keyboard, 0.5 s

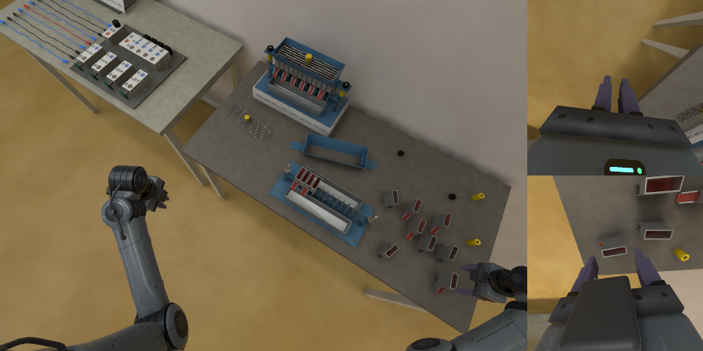R 647 837 -37, 0 100 0, 46 0 89, 68. L -332 761 202, 0 100 0, 17 0 99, 17. Base. Camera 966, 0 93 36, 100 0 0

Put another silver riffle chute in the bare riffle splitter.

R> d7 f20 s4
